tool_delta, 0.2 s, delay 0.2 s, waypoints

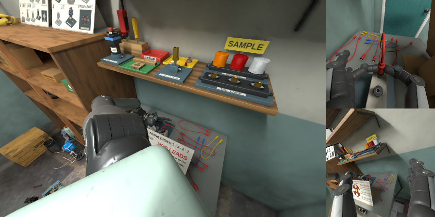R 418 235 -106, 3 7 100, 94 34 -5, 126, tips 0 -75 145, 23 74 147, 0 74 147, -23 74 147. L 12 694 523, 85 37 -38, -40 -1 -91, 8, tips 0 14 129, 23 -77 145, 0 -11 131, -23 -78 145. Base. Head 61 43. Camera 811, 0 68 73, 100 0 0

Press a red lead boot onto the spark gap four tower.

R500500499500500500500t500500500 L501500499500500499492t500493496i500500500m500511494r500500500 B500500500 E499500
